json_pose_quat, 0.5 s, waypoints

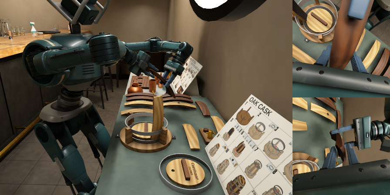R 362 157 277, 56 63 -54, 36 40 84, 28. L 406 205 214, -37 -40 -84, -74 67 0, 50. Base. Camera 705 -790 531, -35 87 -36, 92 38 4
{"right": {"position": [0.362, 0.157, 0.277], "rotation": [0.172, 0.317, 0.818, 0.449], "gripper": 0.028}, "left": {"position": [0.406, 0.205, 0.214], "rotation": [0.260, 0.389, -0.876, 0.114], "gripper": 0.050}, "base": [0.000, 0.000, 0.000]}

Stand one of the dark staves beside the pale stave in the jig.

{"right": {"rotation": [0.172, 0.316, 0.819, 0.447], "gripper": 0.000}, "left": {"position": [0.406, 0.205, 0.215], "gripper": 0.066}}
